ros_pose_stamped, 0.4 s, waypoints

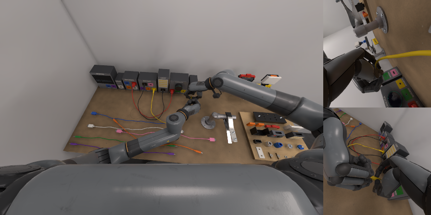R 521 -181 902, -5 7 -100, 46 89 4, 0, tips 17 35 108, 25 54 109, 6 45 64, -14 43 56. L 492 -173 912, 96 -6 -29, 5 100 -2, 0, tips 25 -42 123, 25 -60 123, 6 -35 76, -12 -33 68. Base. Head 0 58. Camera 119 0 1440, 53 0 -85, 0 -100 0
right_pose: {position: {x: 0.5210, y: -0.1807, z: 0.9023}, orientation: {x: -0.237, y: -0.971, z: -0.027, w: 0.033}}
right_gripper: {position: 0.0000}
right_thumb: {thumb_x: 0.0170, thumb_y: 0.0346, thumb_z: 0.1076}
right_index: {index_x: 0.0245, index_y: 0.0536, index_z: 0.1094}
right_middle: {middle_x: 0.0056, middle_y: 0.0447, middle_z: 0.0636}
right_ring: {ring_x: -0.0136, ring_y: 0.0430, ring_z: 0.0564}
left_pose: {position: {x: 0.4925, y: -0.1729, z: 0.9124}, orientation: {x: 0.017, y: 0.802, z: -0.023, w: 0.597}}
left_gripper: {position: 0.0000}
left_thumb: {thumb_x: 0.0254, thumb_y: -0.0425, thumb_z: 0.1225}
left_index: {index_x: 0.0247, index_y: -0.0599, index_z: 0.1226}
left_middle: {middle_x: 0.0056, middle_y: -0.0348, middle_z: 0.0761}
left_ring: {ring_x: -0.0124, ring_y: -0.0332, ring_z: 0.0679}
base: {forward: 0.0000, left: 0.0000, turn_left: 0.000}
head: {pan: -0.001, tilt: 1.014}

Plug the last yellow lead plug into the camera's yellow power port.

right_pose: {position: {x: 0.5204, y: -0.1808, z: 0.9039}, orientation: {x: -0.236, y: -0.971, z: -0.027, w: 0.033}}
right_gripper: {position: 0.0009}
right_thumb: {thumb_x: 0.0170, thumb_y: 0.0320, thumb_z: 0.1079}
right_index: {index_x: 0.0245, index_y: 0.0561, index_z: 0.1099}
right_middle: {middle_x: 0.0056, middle_y: 0.0447, middle_z: 0.0641}
right_ring: {ring_x: -0.0135, ring_y: 0.0431, ring_z: 0.0563}
left_pose: {position: {x: 0.4929, y: -0.1727, z: 0.9151}, orientation: {x: 0.016, y: 0.802, z: -0.022, w: 0.597}}
left_thumb: {thumb_x: 0.0256, thumb_y: -0.0480, thumb_z: 0.1207}
left_index: {index_x: 0.0241, index_y: -0.0543, index_z: 0.1205}
left_middle: {middle_x: 0.0056, middle_y: -0.0355, middle_z: 0.0758}
left_ring: {ring_x: -0.0126, ring_y: -0.0334, ring_z: 0.0671}
